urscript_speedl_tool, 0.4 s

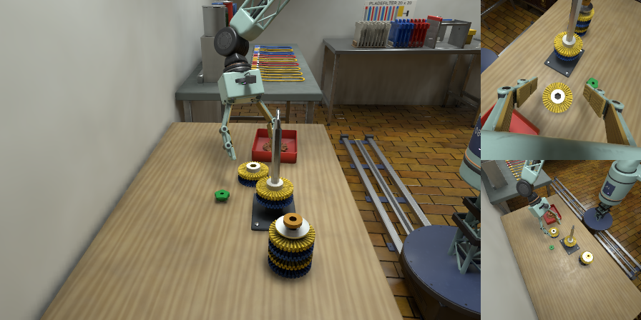R 34 449 861, 19 84 -50, -94 1 -34, 125. Camera 561, -1 49 87, 100 2 0

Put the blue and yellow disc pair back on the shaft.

speedl(in_tool([-0.046, -0.009, -0.006, -0.03, 0.01, 0.06]), a=5)
rq_move(74)
